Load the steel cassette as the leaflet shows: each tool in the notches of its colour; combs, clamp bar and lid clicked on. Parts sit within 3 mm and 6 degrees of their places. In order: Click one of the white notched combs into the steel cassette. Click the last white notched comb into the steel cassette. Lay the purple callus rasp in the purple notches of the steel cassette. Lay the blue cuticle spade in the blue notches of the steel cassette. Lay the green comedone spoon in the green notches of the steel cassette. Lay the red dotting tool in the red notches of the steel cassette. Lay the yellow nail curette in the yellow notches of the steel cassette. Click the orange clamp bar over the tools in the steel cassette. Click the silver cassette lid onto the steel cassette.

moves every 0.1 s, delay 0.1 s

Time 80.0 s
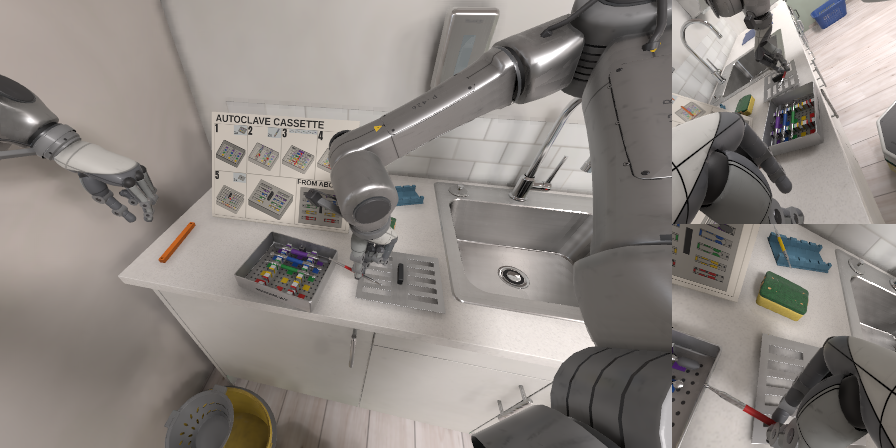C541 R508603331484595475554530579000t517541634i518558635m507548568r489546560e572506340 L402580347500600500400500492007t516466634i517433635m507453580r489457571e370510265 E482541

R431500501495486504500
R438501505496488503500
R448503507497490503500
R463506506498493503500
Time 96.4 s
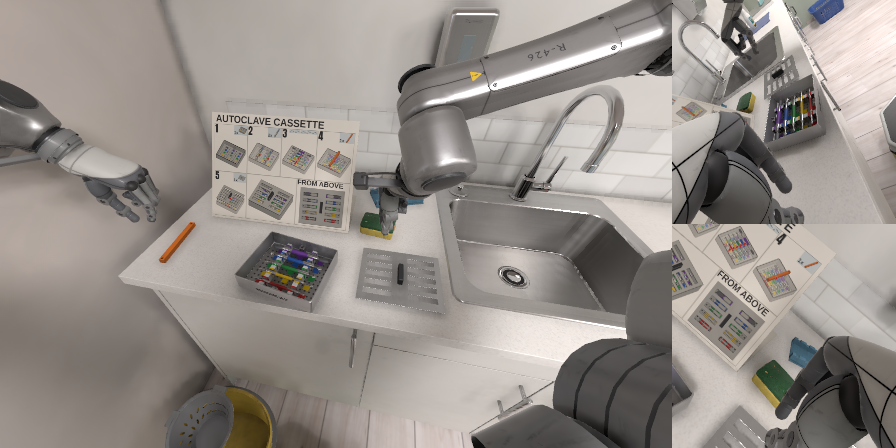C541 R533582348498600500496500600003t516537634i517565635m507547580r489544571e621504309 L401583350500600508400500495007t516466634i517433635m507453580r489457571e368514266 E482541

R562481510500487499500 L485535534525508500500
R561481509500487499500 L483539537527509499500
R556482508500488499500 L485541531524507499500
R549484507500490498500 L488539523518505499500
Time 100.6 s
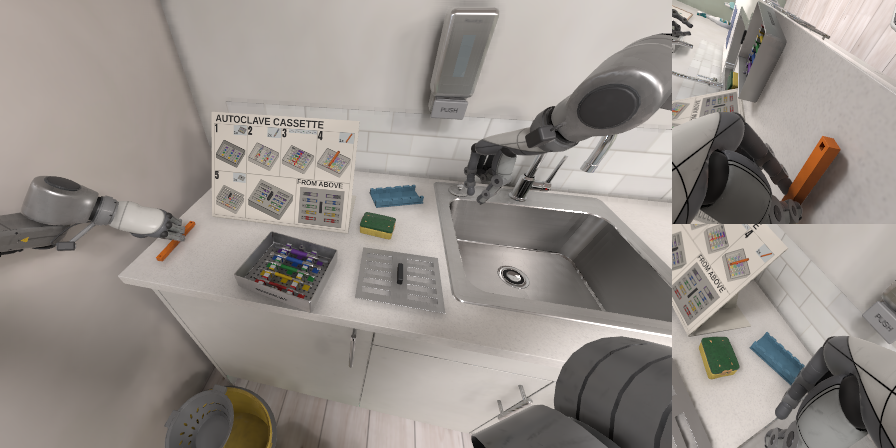C541 R571570355500600500468500595003t516537634i517565635m507547580r489544571e646528275 L394614370505585553400500509000t517460634i519436635m507452574r489456565e362540268 E482541

L511464495500501500500t501487496i501515495m500500497r500499497
L522477491500503500500t501489496i502513495m500500497r500499497
L537489487500504500500t501488496m500500497
L549496483500505499500t501487496m500499497r500499499
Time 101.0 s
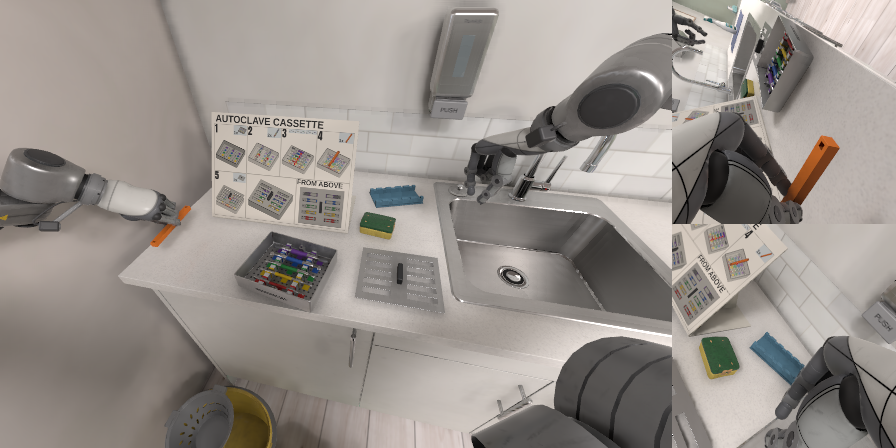C541 R571570355500600500468500595003t516537634i517565635m507547580r489544571e646528276 L400602369506585553401499512001t517461634i518437635m507452570r489455561e362532266 E482541

L558499479500506499500
L562499478500506499500t502484494i502516494r500499499
L565498477500506500500t502480493i502518493e510489512
L564499477500507500500t503478491i503521491e513489516
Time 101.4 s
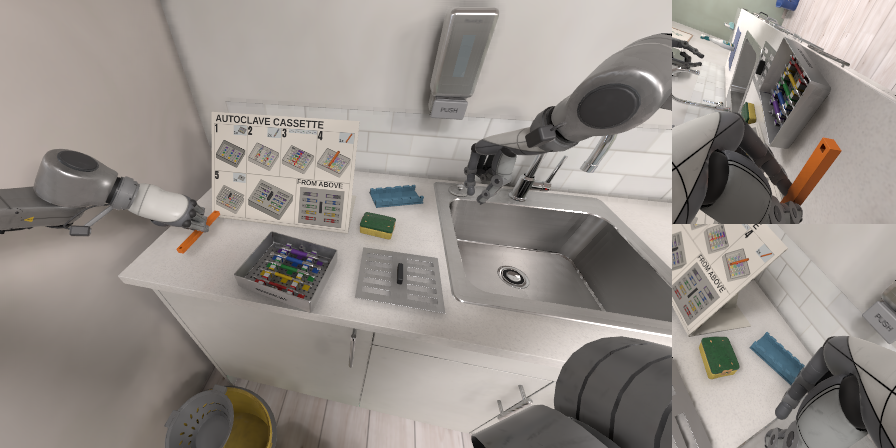C541 R571570355500600500468500595003t516537634i517565635m507547580r489544571e646528276 L425601361510585552402500519001t517461634i518437635m507451567r489454560e365528268 E482541

L564499478500507499500t503475490i504524490
L563499478499507499500t503472488i505527488
L562499478500506499500t504472488i504528487
L560499478500506499500t504472487
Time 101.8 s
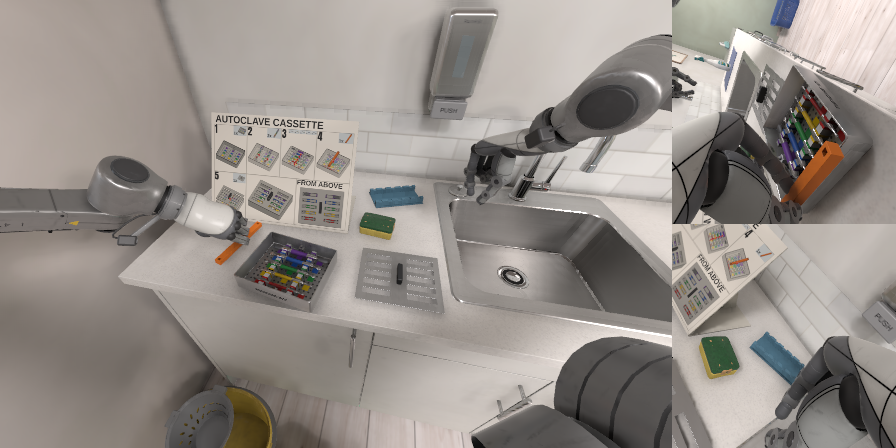C541 R571571355500600500468500595003t516537634i517565635m507547580r489544571e646528276 L452602352515585551404500528000t517461634i520437635m507451567r489454560e371524277 E482541

L550505481500506499500t504471487
L537509486500504499500t504471487
L521513491500502499500t504472488
L509512495t504474489i505525488
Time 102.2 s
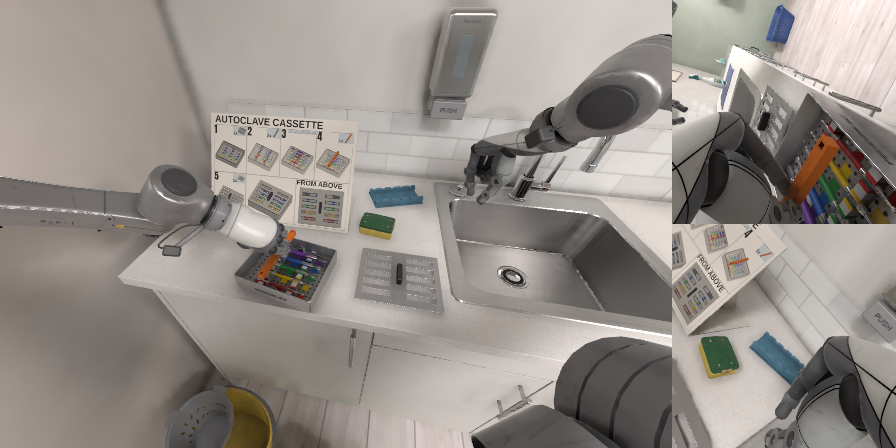C541 R571571355500600500468500595003t516537634i517565635m507547580r489544571e645528276 L471604346518585550406500534000t517461634i517437635m507451567r489454560e378525284 E482541

L502507497t502482493i503518493
Lt502488496i502512496
hold
hold
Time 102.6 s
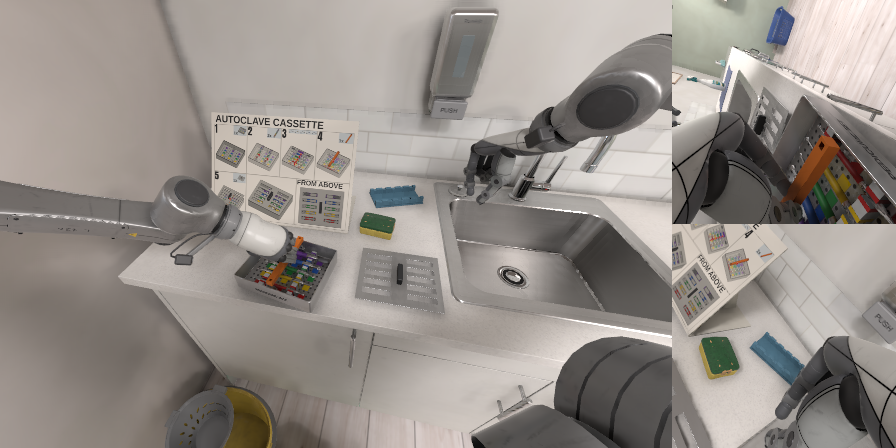C541 R571570355500600500468500595003t516537634i517565635m507547580r489544571e646528276 L473607345519585550406500535001t517461634i517437635m507451567r489454560e378526285 E482541

L499504500500501498500t502487496
L499509500499501496500
L498511500t502485495i502514495
L499508500499500498500t502487496i502513496
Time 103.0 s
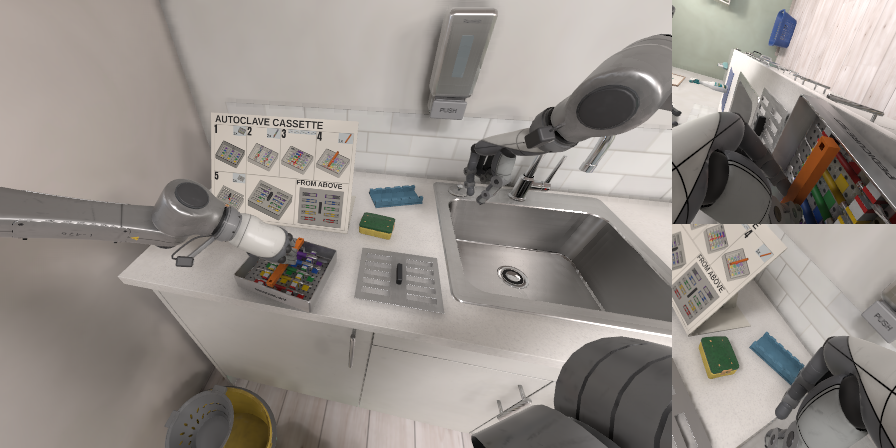C541 R571570355500600500468500595003t516537634i517565635m507547580r489544571e646528276 L473610346522585549407504535001t517462634i517437635m507451567r489454560e377532285 E482541

L500506499t502487496
L500506498t502487496
L500505499
L499506499
